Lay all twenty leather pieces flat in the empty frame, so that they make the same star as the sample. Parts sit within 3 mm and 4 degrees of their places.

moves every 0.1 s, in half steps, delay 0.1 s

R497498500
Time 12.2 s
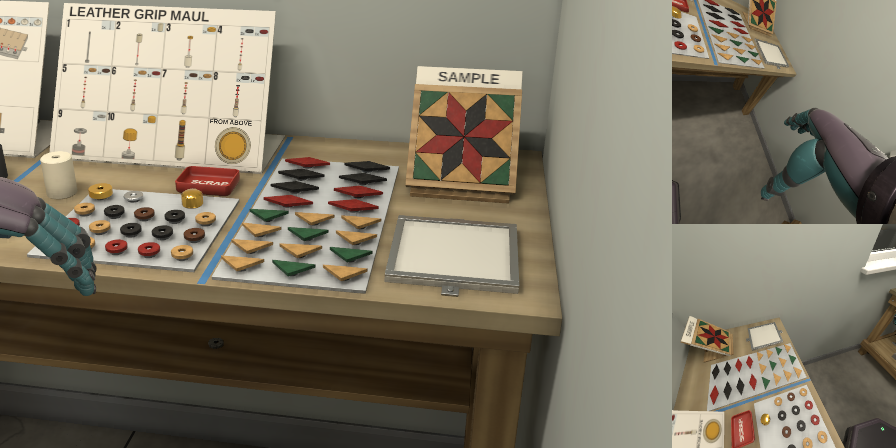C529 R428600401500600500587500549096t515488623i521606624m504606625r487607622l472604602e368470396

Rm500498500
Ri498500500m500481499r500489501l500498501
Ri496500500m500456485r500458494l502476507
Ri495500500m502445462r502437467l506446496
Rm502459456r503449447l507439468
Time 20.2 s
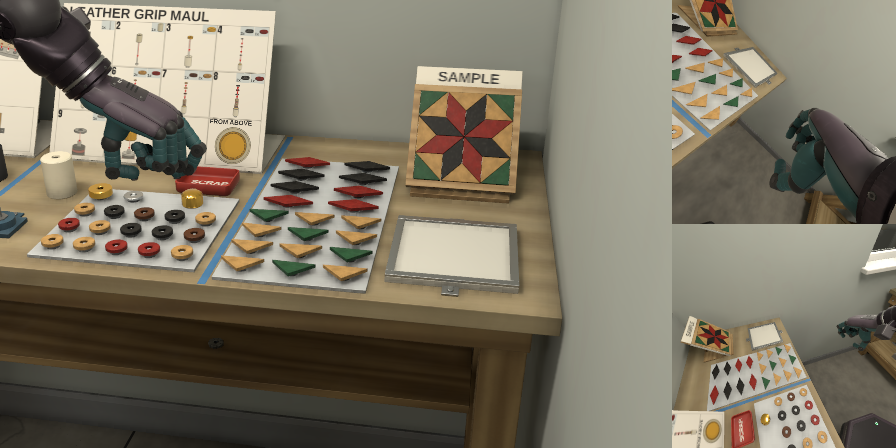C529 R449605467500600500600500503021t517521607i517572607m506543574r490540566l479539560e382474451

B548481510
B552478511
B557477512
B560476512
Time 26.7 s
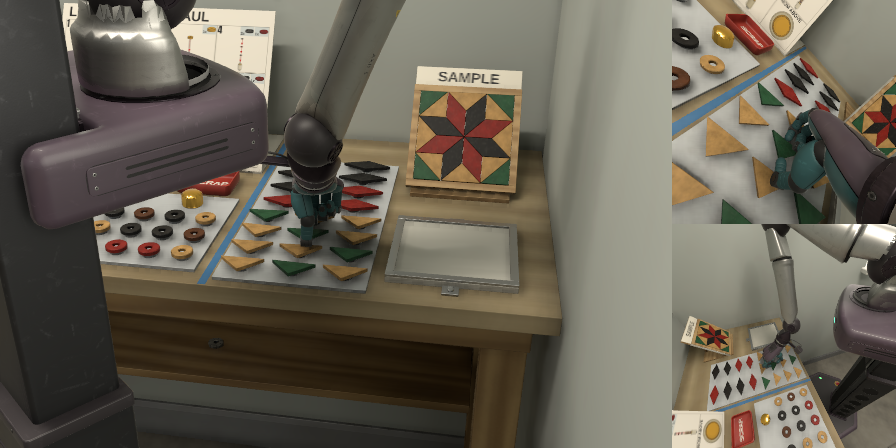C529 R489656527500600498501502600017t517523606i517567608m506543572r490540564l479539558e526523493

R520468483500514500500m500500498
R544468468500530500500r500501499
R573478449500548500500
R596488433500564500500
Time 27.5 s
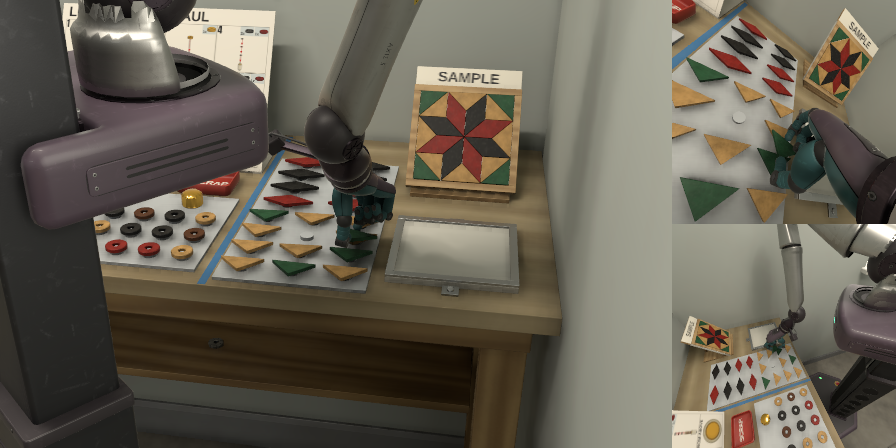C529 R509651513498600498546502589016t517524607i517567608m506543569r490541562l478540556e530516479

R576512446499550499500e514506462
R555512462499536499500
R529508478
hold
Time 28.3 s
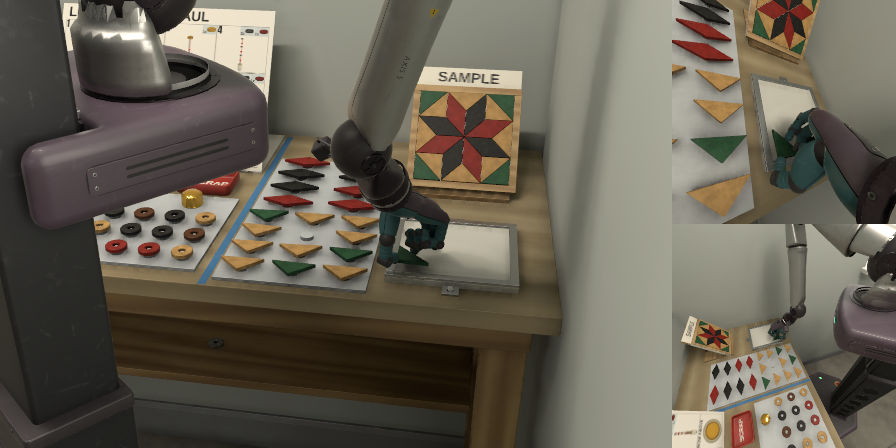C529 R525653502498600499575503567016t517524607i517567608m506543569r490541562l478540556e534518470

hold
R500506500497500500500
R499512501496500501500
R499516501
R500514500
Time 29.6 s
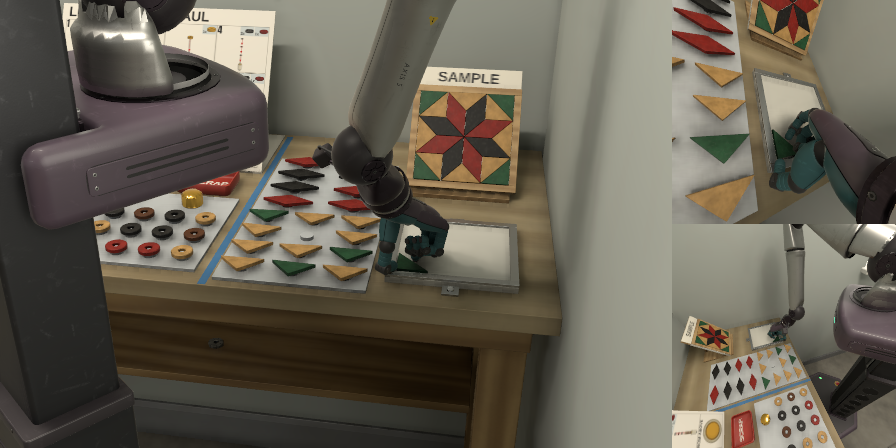C529 R525656503497600497575504566021t517521607i517571608m506543569r490541562l478540556e534520472

Ri500501499m500500504r500500502l501499503
Rr500500502
R496500496t499501500m500500502
R492500494l500500501
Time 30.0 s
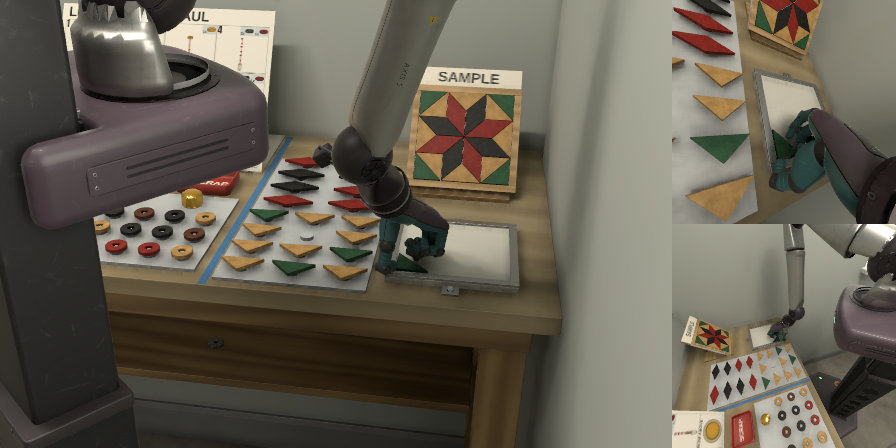C529 R525656503497600497575504566021t517521607i517572607m506543573r490541565l479539559e534520472

R490502493r500499501
R490500493
hold
hold
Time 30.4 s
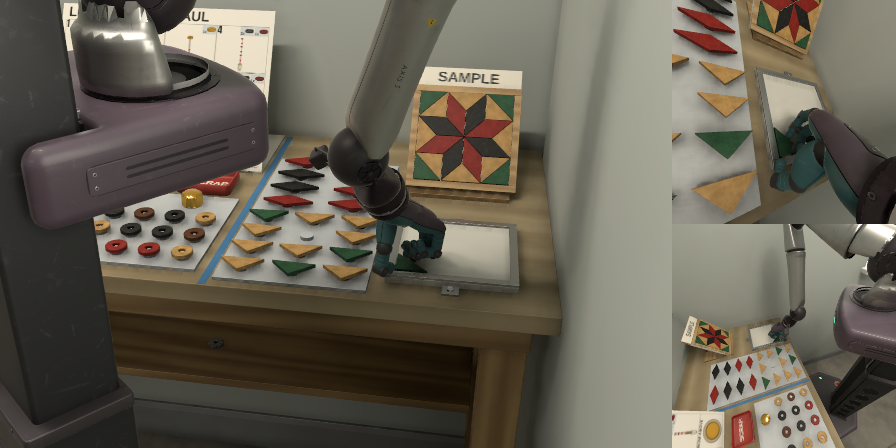C529 R524656502497600497575504566021t516522607i517572607m506543574r490540566l479539559e534521472

hold
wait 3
R499496499
R500484500
R497470500500498500500t500499499
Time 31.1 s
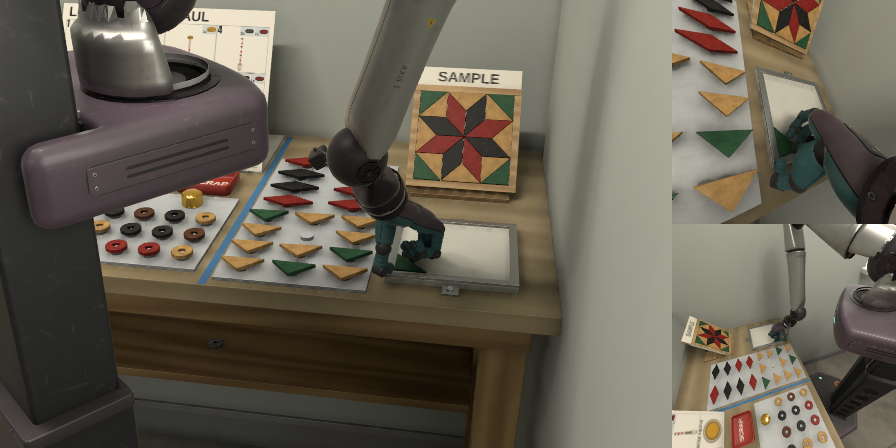C529 R524656502497600497575504566021t516522607i517572607m506543574r490540566l479539559e534521472

R477466500500488500500
R451470498500474500500t500499500
R417482497501456499500
R391490496504442499500
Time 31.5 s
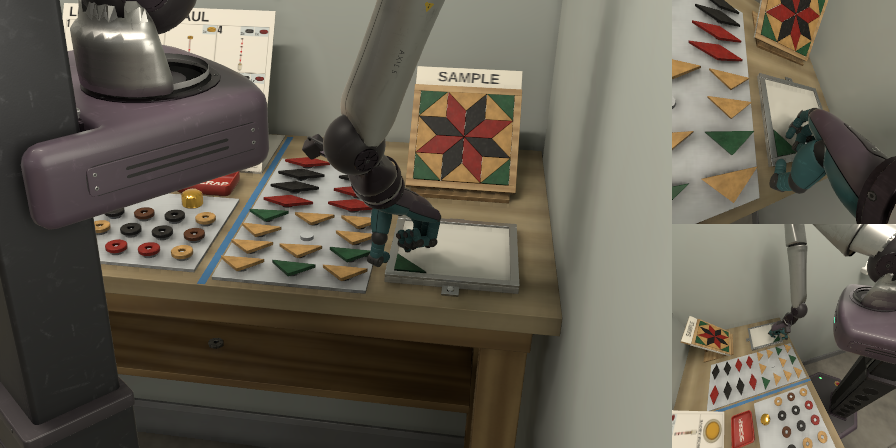C529 R521651502497600496570505571021t516521606i517572607m506543574r490540566l479539560e533516472

R376496495504434499500e505534511
R371498496506432497500
R377500496504434499500
R390502495506440500500
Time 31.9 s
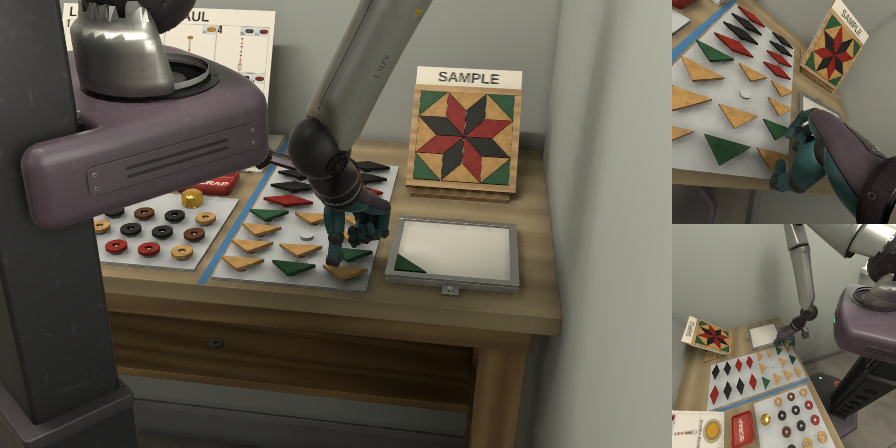C529 R502650501500600498541502591021t516521606i517572607m506543574r490540566l479539560e533520474

R414502497504454502500
R439502497503468500500
R465502498501482501500
hold
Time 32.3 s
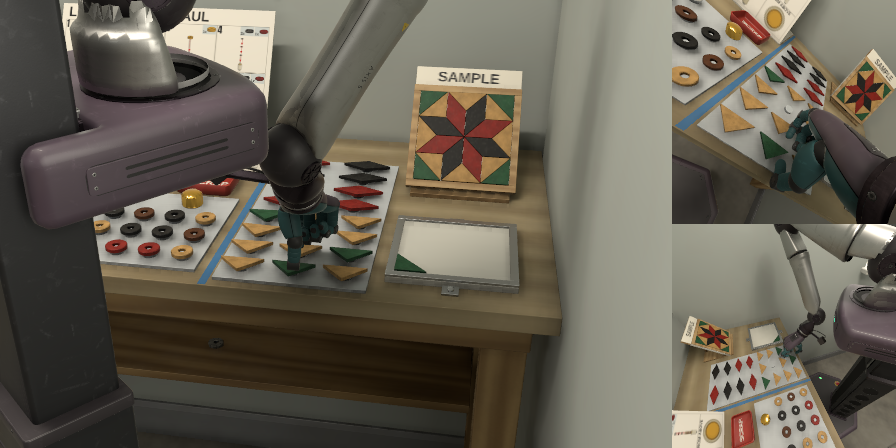C529 R486651501501600500513500599021t516521606i517572607m506543574r490540566l479539560e533526480

R494500497
hold
hold
hold
R499512499
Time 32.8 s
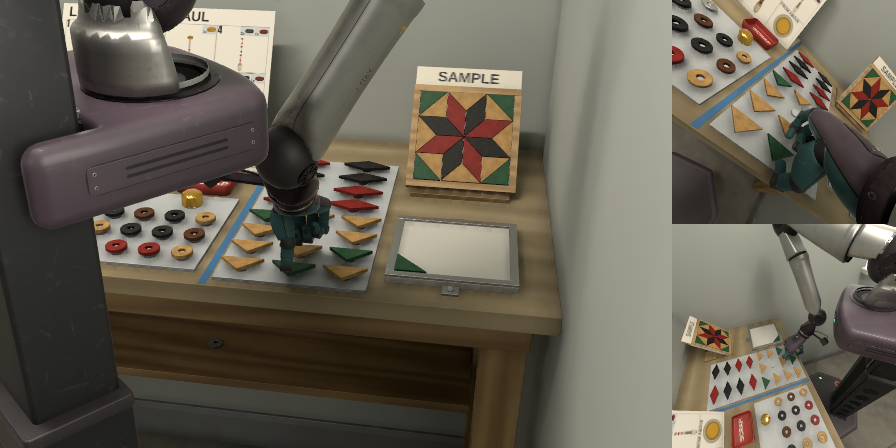C529 R484651501500600500509500600021t516521606i517572607m506543574r490540566l479539560e532526481

R499522499
R499528499
R500524500
R499516499
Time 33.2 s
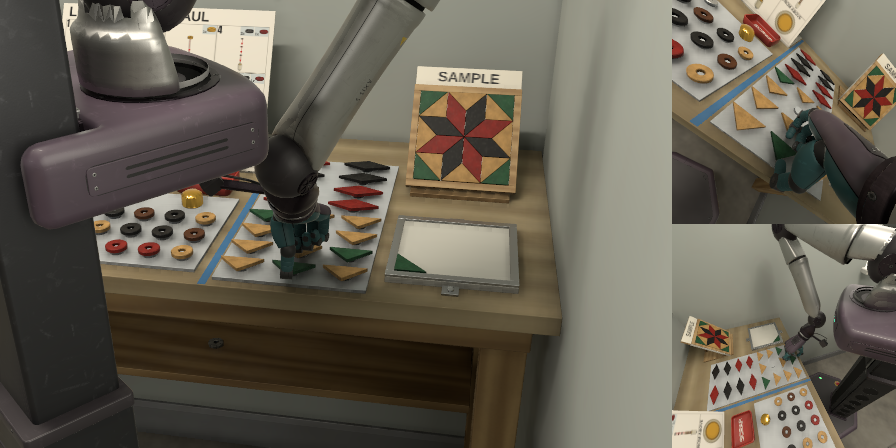C529 R484654501500600500509500600021t516521606i517572607m506543574r490540566l479539560e533530481

R499510499t501505500i500495500
hold
Ri500495500
Rt500502500
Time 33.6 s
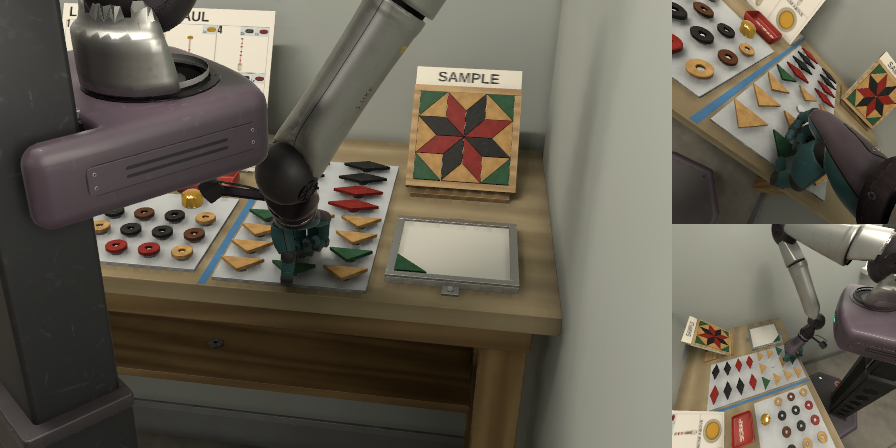C529 R484656501500600500509500600016t517525607i517568607m506543574r490540566l479539560e533532481

Rt499499499m500500499r500500499l500500499
Rm500500497r500501498l500500498
R500498497t500501499i500497499r500500497
R500488497m500500497r500500497l501501498
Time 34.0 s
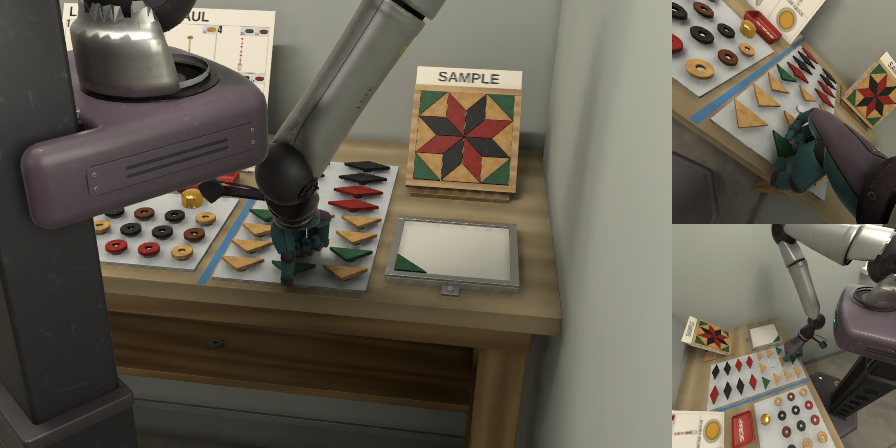C529 R484656501500600500509500600017t516523606i517567608m506543572r490540565l478539558e533532481

R501476499500502500500r500500498l501501498
R510468507501514499500m500500498
R521468516499530499500r500501499
R535478525499552499500
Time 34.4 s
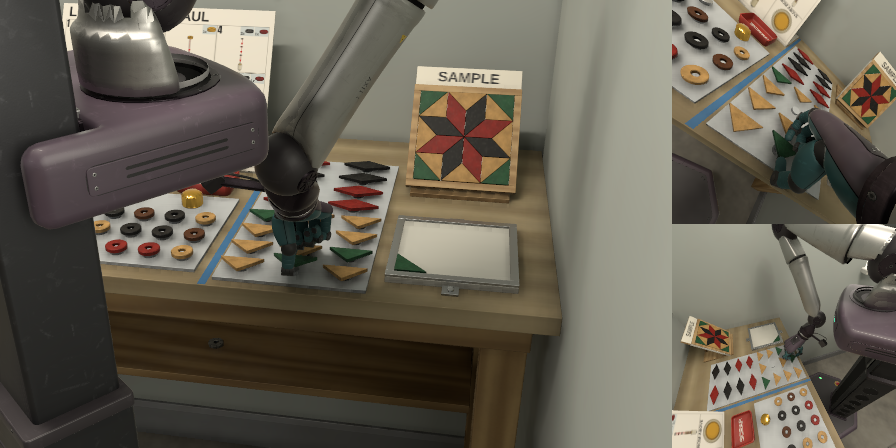C529 R485653502500600500513500599016t517524607i517568608m506543570r490540562l479540556e533529481

R546488533500566500500
R553494538500576500500
R556498541500580500500e501512501
R556498541499582499500
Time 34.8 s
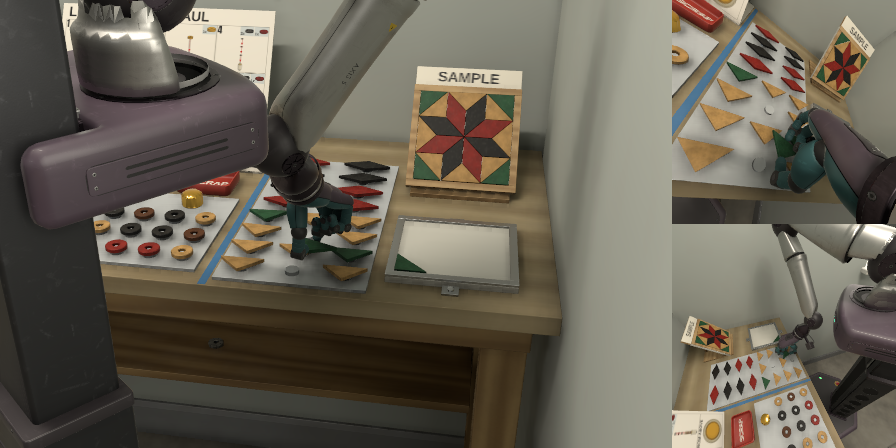C529 R493650508500600500549500587016t517524607i517568608m506543569r490541562l479540556e532527481

R556500541500582500500
R557498539500582500500
R557498539499580501500
R557498539499580501500e495508513
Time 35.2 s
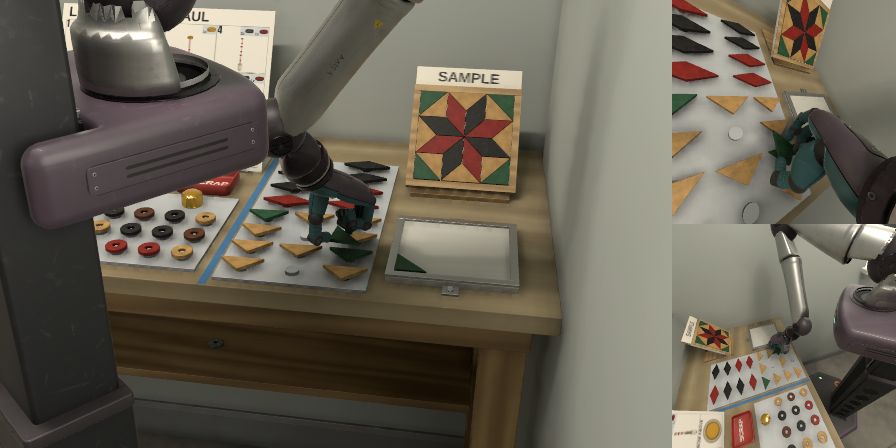C529 R503651515499600500584501554016t517524607i517568608m506543569r490541562l479540556e532529482

R556498541499582501500e497514511
R556498541500582500500e498522510
R554500539500582500500e500528508
R554500539499580501500e500528508
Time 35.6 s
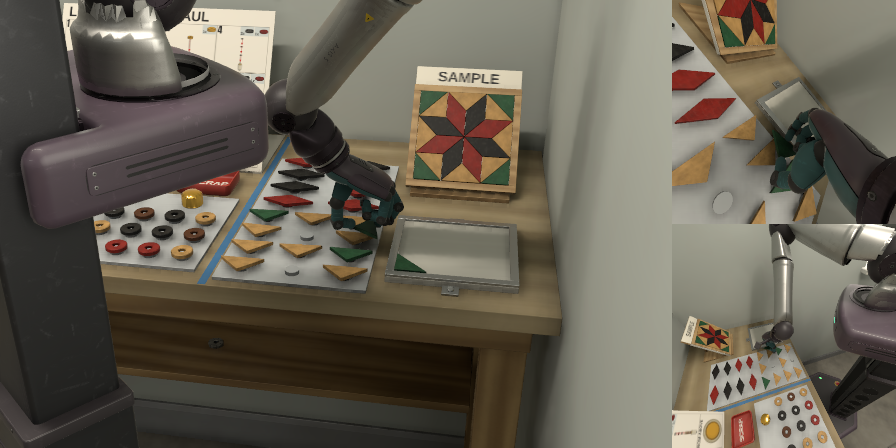C529 R513650522499600500600501509016t517524607i517568608m506543569r490541562l479540556e532531484

R557498539499580501500e498532510
R556498541499580501500
R554498539500580500500
R552502536500576500500
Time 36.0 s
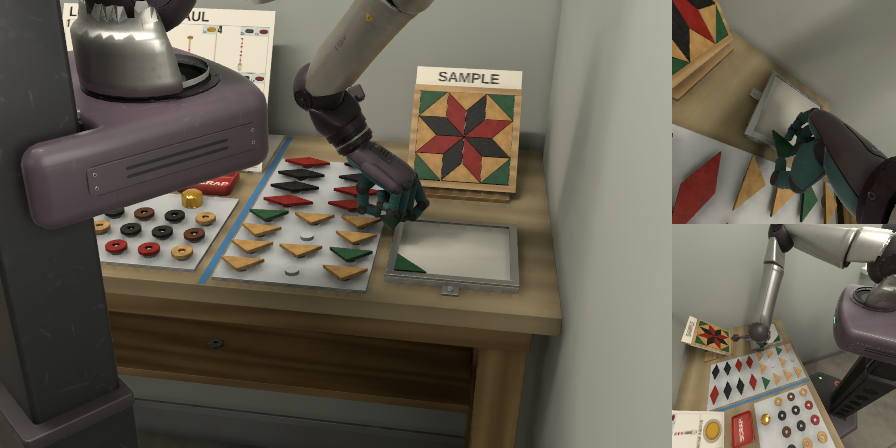C529 R522650529498600500592502462016t517524607i517568608m506543569r490541562l479540556e532536485

R547508532500568500500
R536512526501554501500
R525512517501538501500
R514508509500522500500
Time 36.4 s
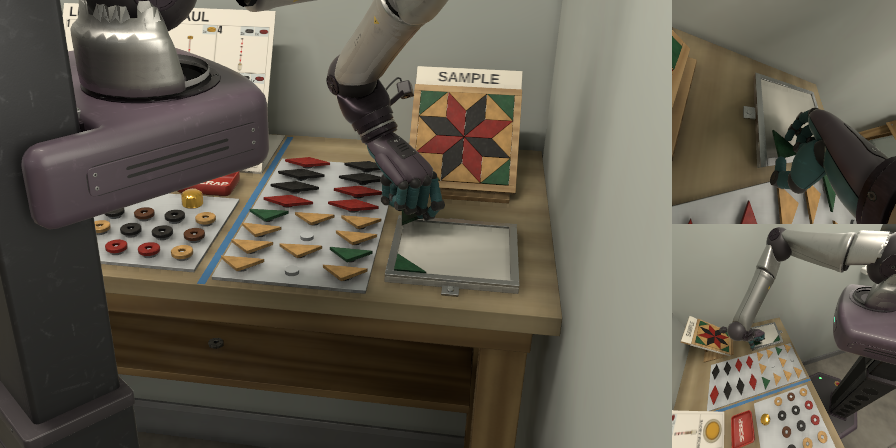C529 R530652535498600501572502430016t517524607i517568608m506543569r490541562l479540556e531542488

hold
R501500499
hold
hold
R500506497504500502500
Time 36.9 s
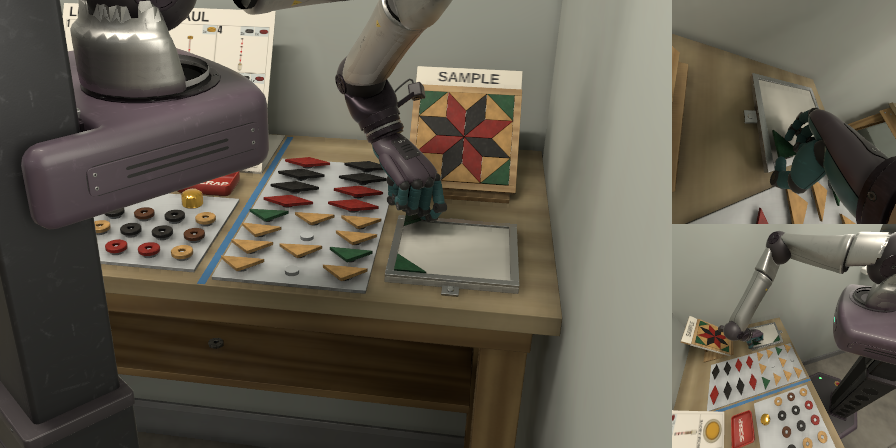C529 R531653536498600501567502426016t517524607i517568608m506543569r490541562l479540556e530544489

R501514499506500503500
R500516497
R500514497504500502500
R500508497
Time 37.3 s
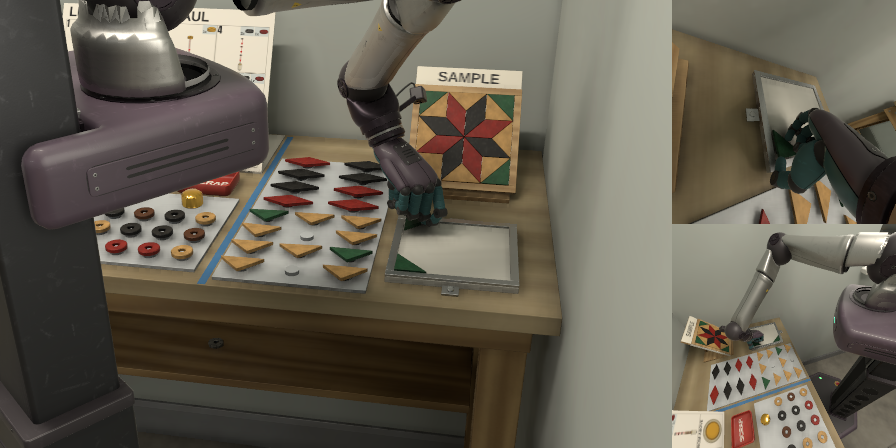C529 R531655536497600503567505426016t517524607i517568608m506543569r490541562l479540556e531545489

R500506497i500498500
Rt500501500i500499500
Rt500499500i500501500
Rt500496501i500503500
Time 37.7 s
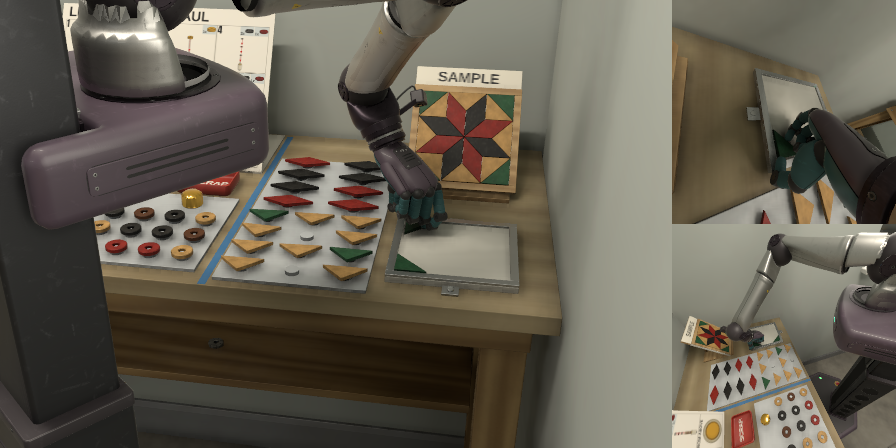C529 R531656536497600504567505426016t517525607i517568608m506543569r490541562l479540556e531546488

hold
R499498499t500498500i500503500m500500502r500500502l500500501
Rm500500503l500500502
R497498503t500501499m500500504r500499503
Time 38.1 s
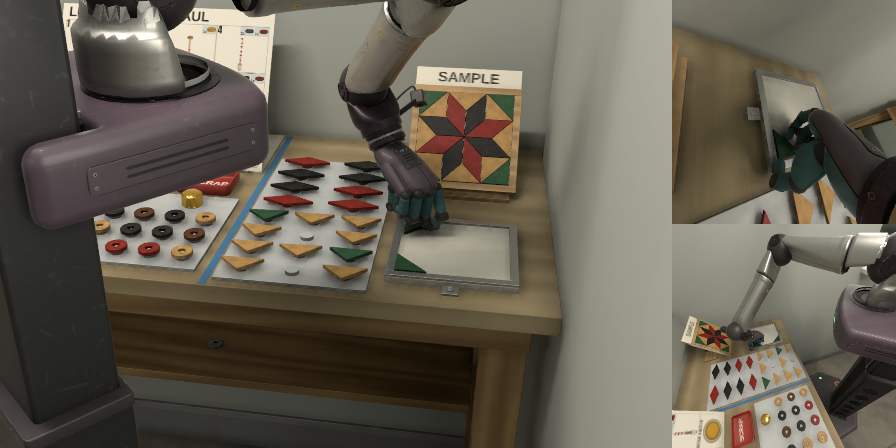C529 R531656536497600504567505426021t517521607i517571608m506543570r490541563l479540556e531546488

R494500506r500500502l500500502
R493500507m500500502l500499501
R493500507r500500501
Rl500499501
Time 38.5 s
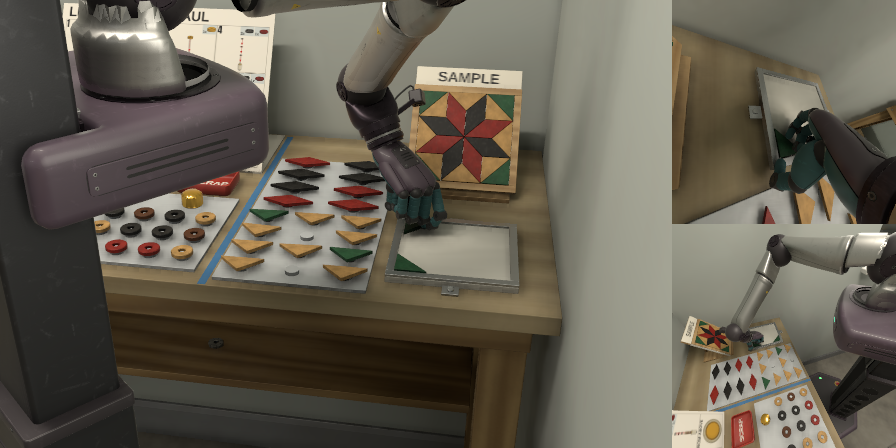C529 R531656537497600504567505426020t517522606i517572608m506543574r490541565l479540559e530546489

hold
hold
R500484497
R499470493500502500500i499500499e506484489
R489462477500512500500e510480482
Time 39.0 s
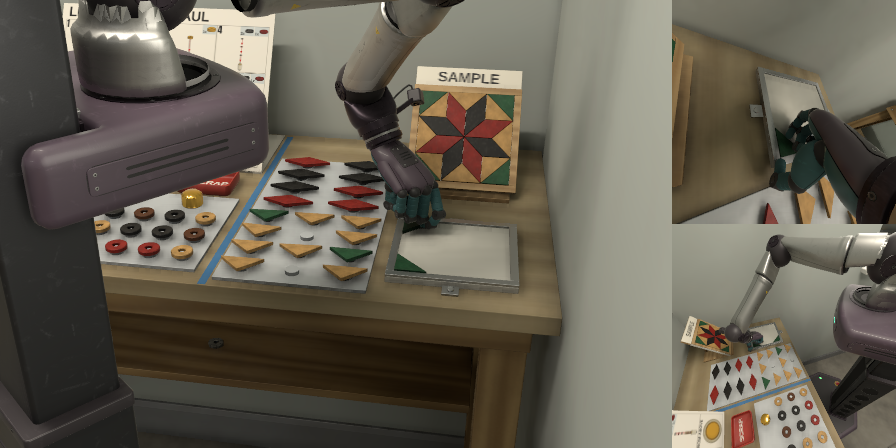C529 R530656538497600504567505426021t517522606i517572608m506543574r491540566l478539559e530546490

R473468457499526499500t500499500e513486473
R455480433499546499500
R441490412499560499500
R434496402497568500500
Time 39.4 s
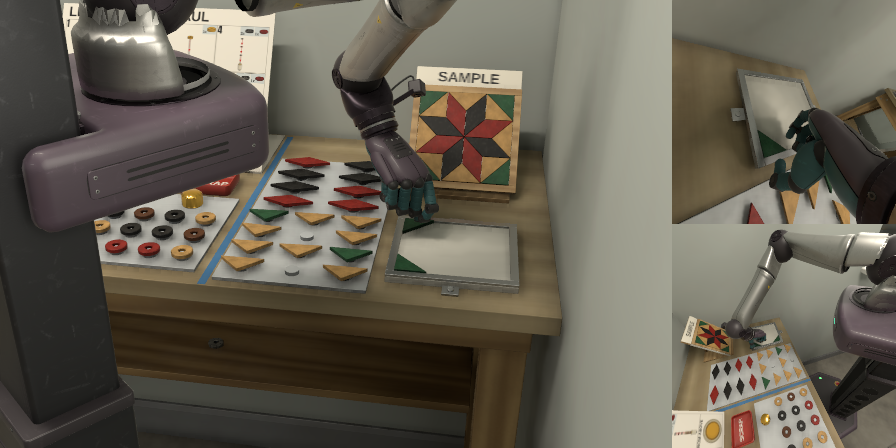C529 R527651532498600504556505418021t517521606i517572607m506543574r491540566l478539559e532544486

R430498398497572500500
R429498397497574500500e521522433
R429500397497572500500
R431500402497568503500
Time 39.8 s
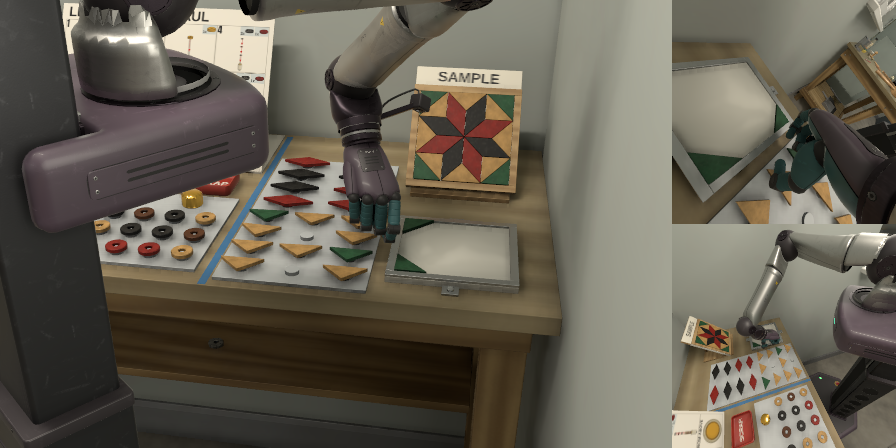C529 R515650515500600504519504402022t517521606i517572607m506543574r491540566l478539559e536545476

R438502412497562503500
R450502431499550501500
R466502450499534501500
R481502471499520501500
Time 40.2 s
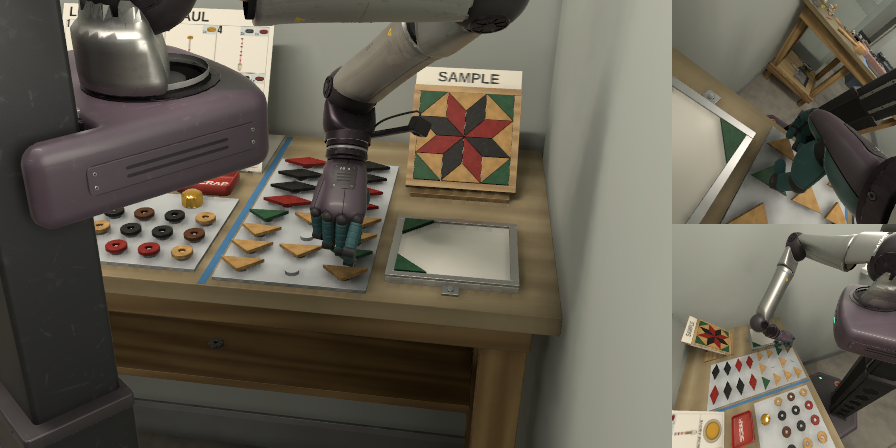C529 R505651500501600503482503402022t517521606i517572607m506543574r491540566l478539559e538548464

hold
hold
R499498499500500500500
hold
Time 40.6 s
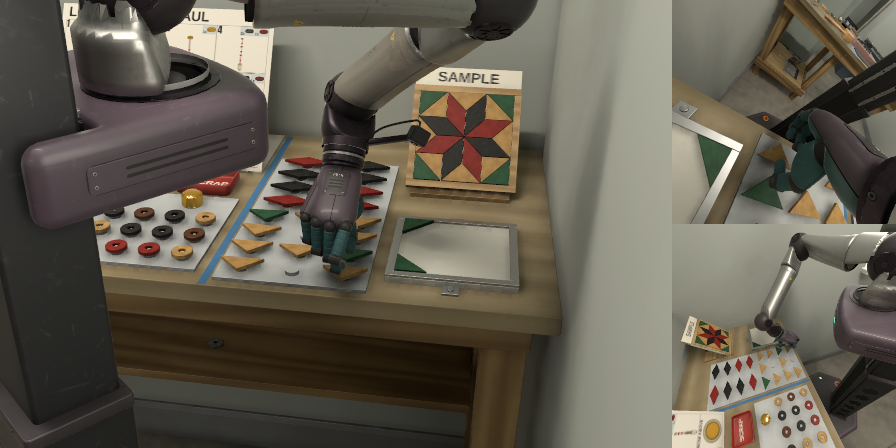C529 R503651497501600502473502404022t517521606i517572607m506543574r491540566l478539559e539548460

hold
R500512500
R500524500
R500530500
R499526499
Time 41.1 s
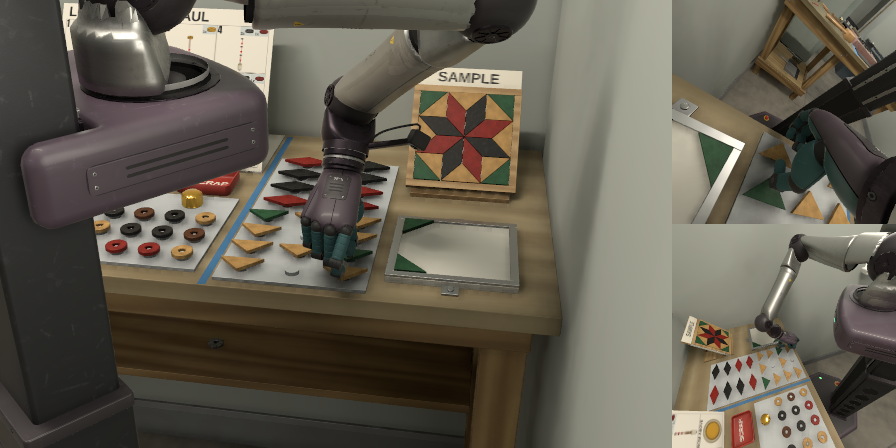C529 R503653497501600502474502404022t517521606i517572607m506543574r491540566l478539559e539549461

R499516499
R499508499t500505500i500495500
Re500506497
hold
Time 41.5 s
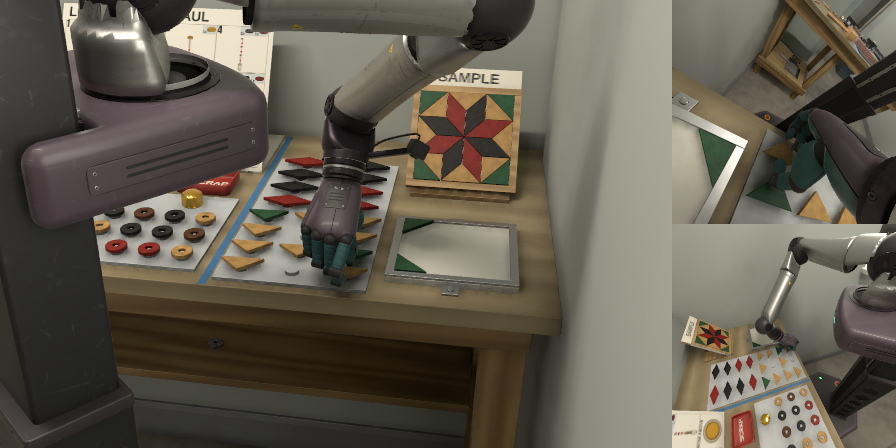C529 R503656497501600502474502404018t517523606i517570607m506543574r491540566l478539559e538551462

Rt500502500i500497500
Rt500499500i500498500
Rt500499499m500500498r499500498l500501498
R499498499t500501499i500497499m500500497r499500497
R499488499t500502499m500500497l501500497
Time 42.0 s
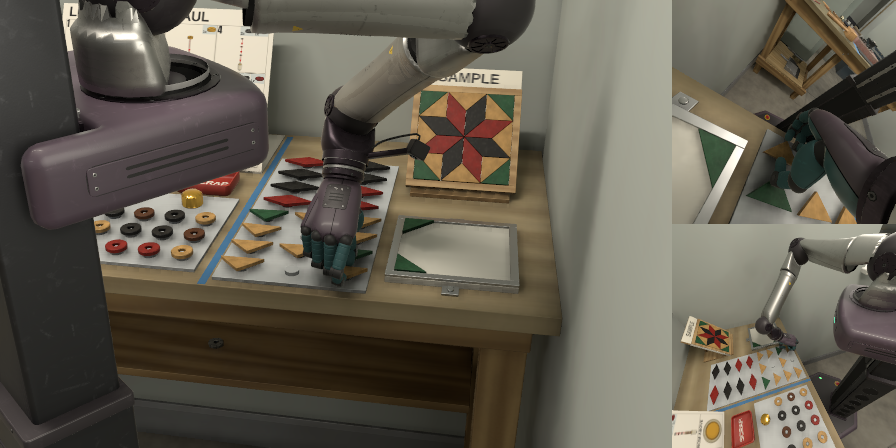C529 R503656497501600502474502404016t517524607i517567608m506543574r490540565l478539559e538552461

R501476501500498500500m500500497r500500498l501500498
R514468514500490500500
R531468529501478499500r500501499
R551478551501464499500
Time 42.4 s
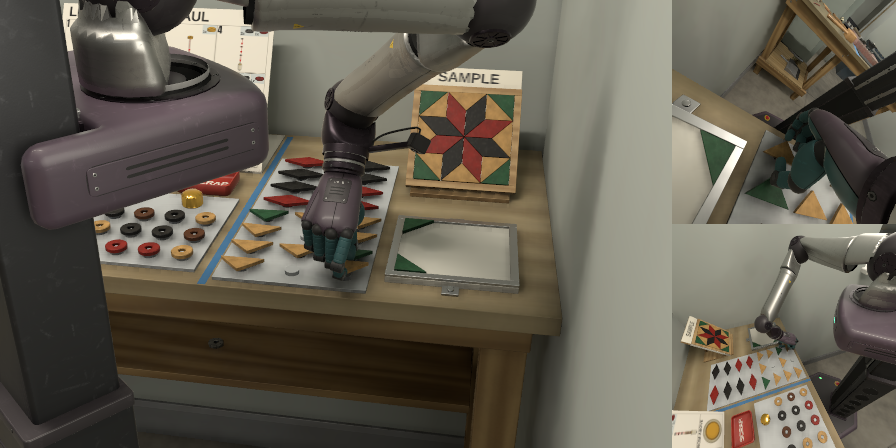C529 R503653498501600502475502403016t517524607i517568608m506543570r490540562l479540556e539550462

R569488566501452499500e492486549
R578494578503446500500
R582498579503442500500
R582498579503442500500
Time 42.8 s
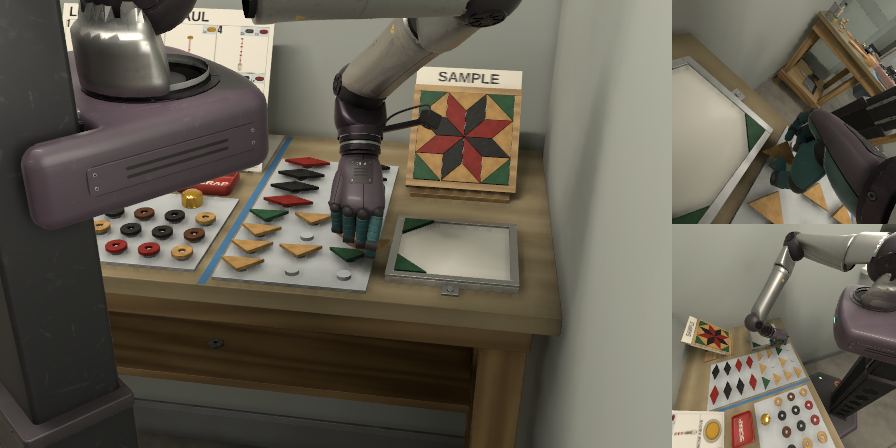C529 R514650508500600503500503400016t517524607i517568608m506543569r490541562l479540556e537547469

R582500579501442499500
R578502575501446499500
R571506568501452499500
R556510552503462500500
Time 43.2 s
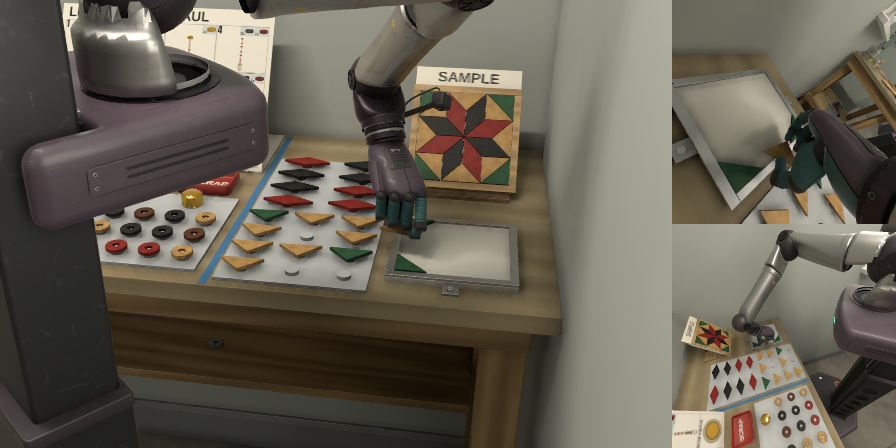C529 R528651522498600504533504406016t517524607i517568608m506543569r490541562l479540556e535545478

R537510536503472500500
R521508519
hold
hold
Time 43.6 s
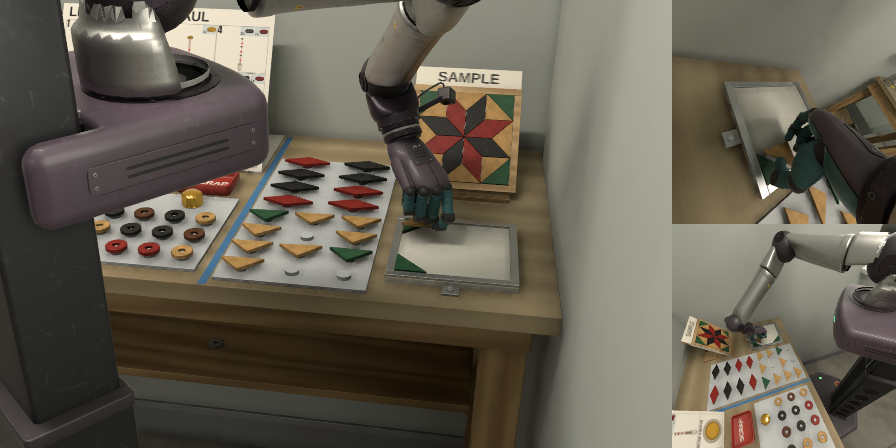C529 R535652529497600504549505413016t517524607i517568608m506543569r490541562l479540556e533545482

hold
hold
R499506496504500502500
R499512496508500503500
R499516493508500503500
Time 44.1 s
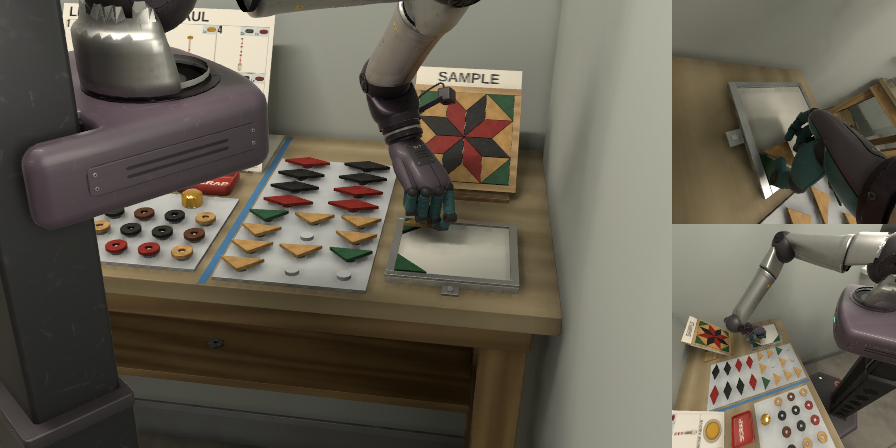C529 R536653530497600505550506414016t517524607i517568608m506543569r490541562l479540556e533545482

R499514496506500503500
R499510496
hold
Rt500501500i500499500
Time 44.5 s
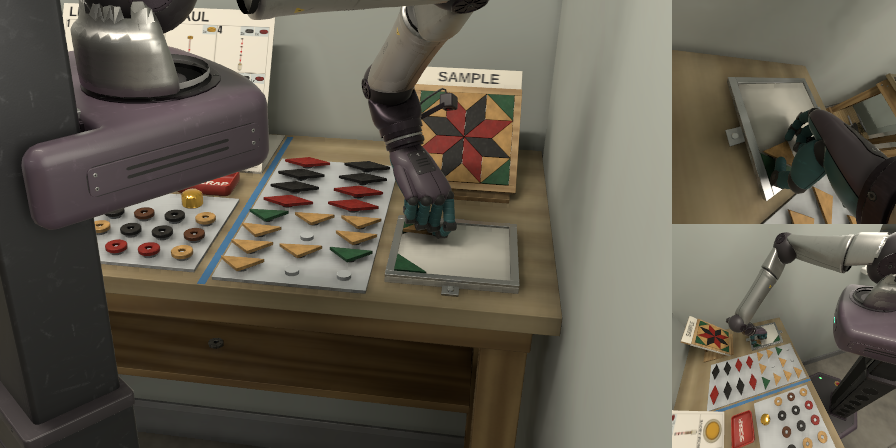C529 R536656529495600508550510414016t517524607i517568608m506543569r490541562l479540556e534546481

Rt500499500i500501500
Rt500496501i500503500
hold
Rt500498500i500503500m500500502r500500502l500500501
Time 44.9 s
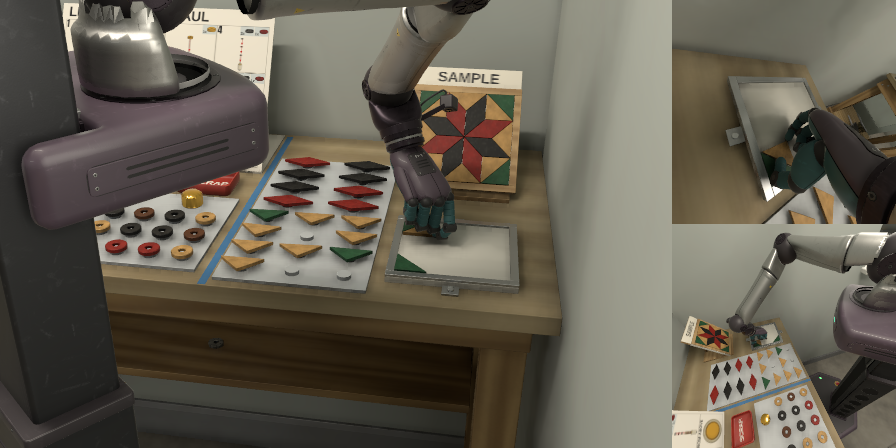C529 R536656529495600509550510414018t517523607i517569608m506543569r490541562l479540556e534546480

Rm500500503l500500502
R499500501t500501499m500500504r500499503
R496500504r500500502l500500502
R494500506r500500502
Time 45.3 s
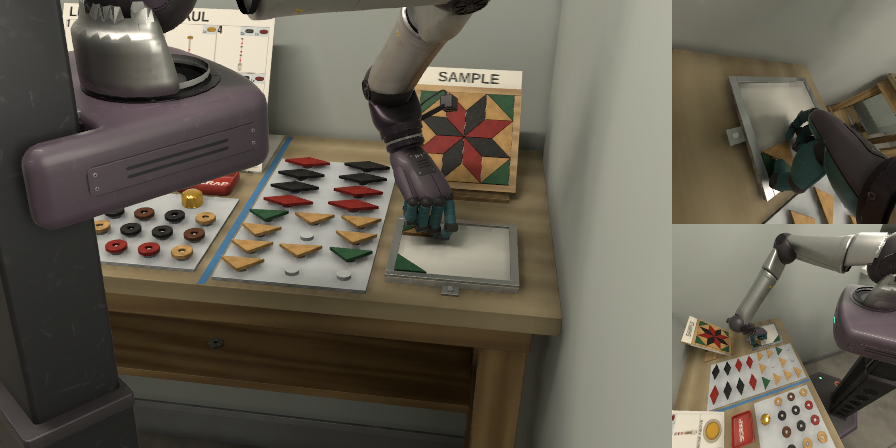C529 R536656530495600509550510414021t517521607i517572608m506543573r490540564l479540558e534546481

R494500506m500500501
Rl501499501
hold
hold
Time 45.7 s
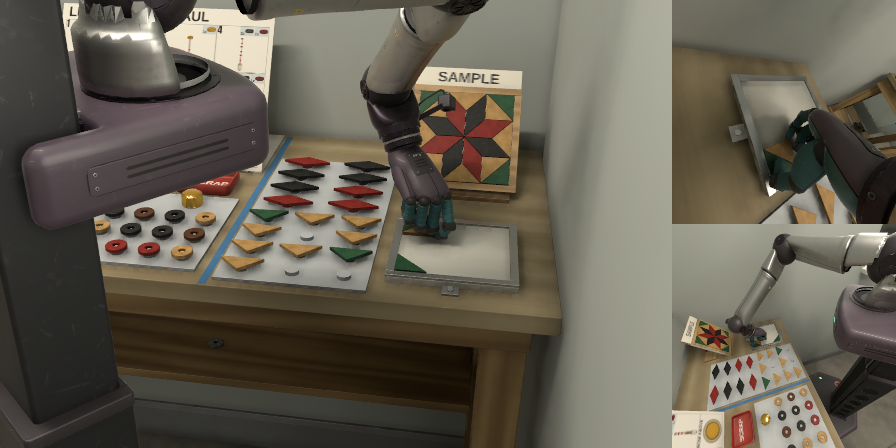C529 R535656531495600509550510414021t517522606i517572608m506543574r490541566l479539560e534547482

R499484496i499500500e505496487
R497470494501502501500e506486486
R482464484500512500500e506482486
R464470471499528499500e504488490
R437480458496548498500e505502487
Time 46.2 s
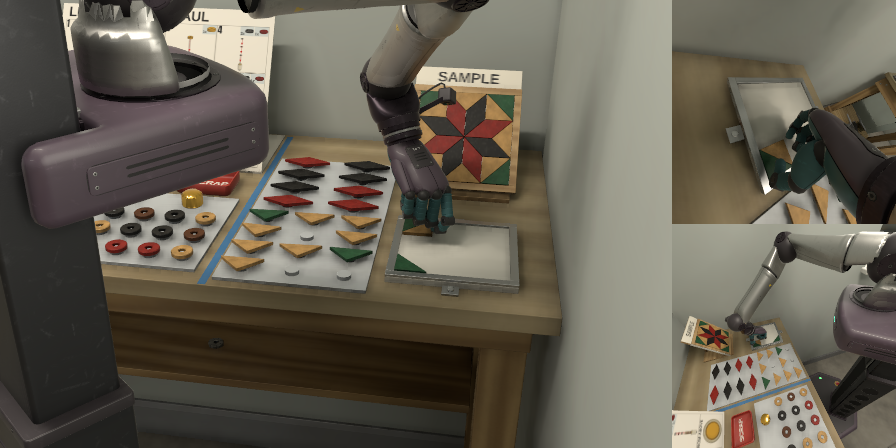C529 R534653530495599509548510413021t517522606i517572608m506543574r490541566l479539560e534545480

R419490445494562497500e505518485
R407496437493572498500
R404500434492574500500
R408500439492572500500
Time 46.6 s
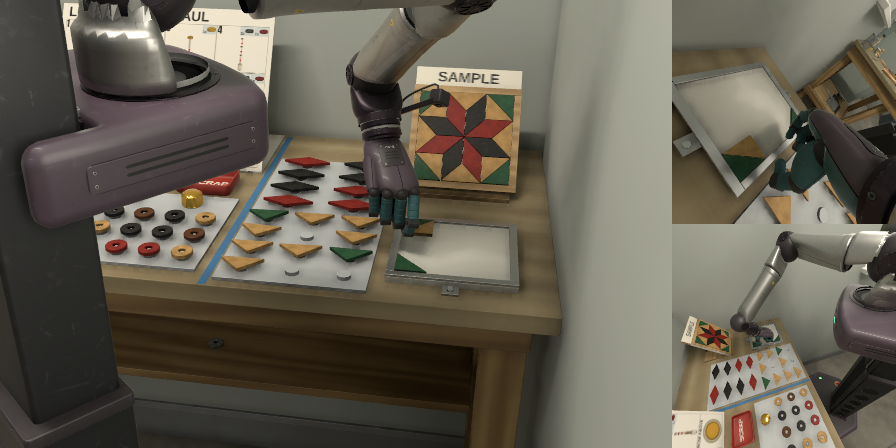C529 R522650522499600507518507402021t517522606i517572608m506543574r490541566l479539560e535546477

R418500443493564501500
R436502456494550503500
R453502468496536501500
hold
